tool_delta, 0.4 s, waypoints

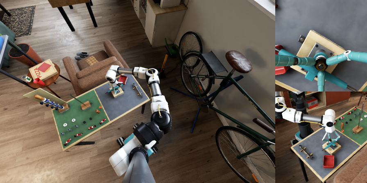R -237 1086 514, -1 100 0, -85 0 -53, 25, tips 0 -19 168, 16 9 168, -16 10 167. Camera 1166, 0 91 42, 100 0 0

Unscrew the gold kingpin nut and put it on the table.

R500500500500500500489t500506500i496497500m504497500
